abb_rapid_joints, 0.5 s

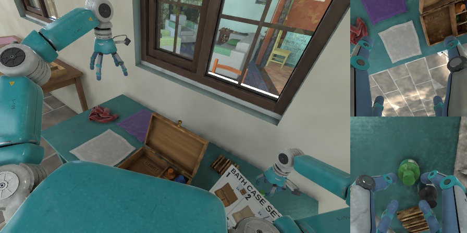R joints 75 92 -92 105 97 -65 -55, 401 -481 122, 0 0 -100, 16 99 0, 53, tips 0 -33 123, 33 0 123, 0 33 123, -33 0 123. L joints 121 56 -83 58 -65 115 -57, 499 282 506, 0 0 -100, 0 -100 0, 126, tips 0 73 123, 73 0 123, 0 -73 123, -73 0 123. Torso joints 463. Base. Camera -104 -91 811, 78 10 -61, 20 -97 10
T_ROB_R: MoveAbsJ [75.0,92.5,-92.3,104.7,97.3,-65.5,-55.2], vmax, fine, tool0;
T_ROB_R: g_MoveTo 53.0;
T_ROB_R: Set_thumb [0.0,-33.2,122.9];
T_ROB_R: Set_index [33.3,0.0,123.2];
T_ROB_R: Set_middle [0.0,33.3,123.3];
T_ROB_R: Set_ring [-32.8,0.0,122.8];
T_ROB_L: MoveAbsJ [120.6,55.5,-83.1,58.1,-64.8,115.4,-57.4], vmax, fine, tool0;
T_ROB_L: g_MoveTo 126.1;
T_ROB_L: Set_thumb [0.0,72.7,123.1];
T_ROB_L: Set_index [72.8,0.0,123.1];
T_ROB_L: Set_middle [0.0,-72.8,123.1];
T_ROB_L: Set_ring [-72.8,0.0,123.1];
Set_torso [462.6];
Set_base [0.0,0.0,0.0];

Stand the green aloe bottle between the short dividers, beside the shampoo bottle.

T_ROB_R: MoveAbsJ [73.2,91.4,-92.8,104.2,96.1,-63.3,-54.8], vmax, fine, tool0;
T_ROB_R: Set_thumb [0.0,-33.3,122.9];
T_ROB_R: Set_index [32.7,0.0,123.1];
T_ROB_R: Set_middle [0.0,32.8,123.3];
T_ROB_R: Set_ring [-32.9,0.0,122.7];
